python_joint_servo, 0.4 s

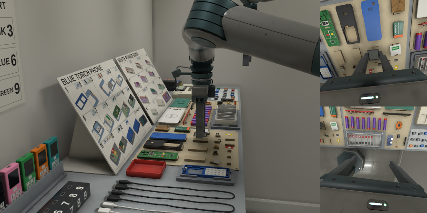R joints -10 126 18 114 125 -81 31, 451 -436 233, 0 0 -100, 0 -100 0, 128. L joints 108 5 -112 93 -72 70 -93, 566 -65 38, 0 0 -100, 10 -99 0, 42. Torso joints 618. Base. Camera 358 997 412, 30 -92 -26, -95 -31 -1
right.servo_j([-0.172, 2.195, 0.321, 1.998, 2.175, -1.413, 0.535])
right.gripper.move(0.128)
left.servo_j([1.893, 0.091, -1.951, 1.622, -1.252, 1.222, -1.629])
left.gripper.move(0.042)
torso.move(0.618)
base.move(0.000, 0.000, 0.000)

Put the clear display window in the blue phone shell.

right.servo_j([-0.171, 2.195, 0.321, 1.997, 2.175, -1.413, 0.535])
left.servo_j([1.952, 0.306, -1.977, 1.828, -1.273, 1.219, -1.647])
left.gripper.move(0.040)
